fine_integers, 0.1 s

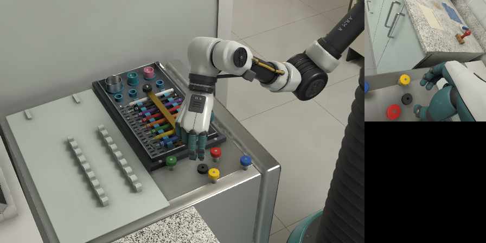R 566 -221 77, 0 0 -100, 76 65 0, 37, tips 15 21 125, 24 73 125, 6 73 125, -9 40 66, -22 39 59. Base. Camera 1054 453 901, -41 -63 -67, -83 55 -1
56617,-22096,7660,13232,28491,58,3717,1504,2054,12466,2384,7281,12510,631,7261,12536,-946,3989,6568,-2159,3935,5916,0,0,0

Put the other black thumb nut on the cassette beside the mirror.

56683,-21723,7724,13219,28484,4,3728,1501,2028,12464,2381,7286,12508,628,7267,12533,-946,3991,6581,-2148,3935,5921,9,72,3
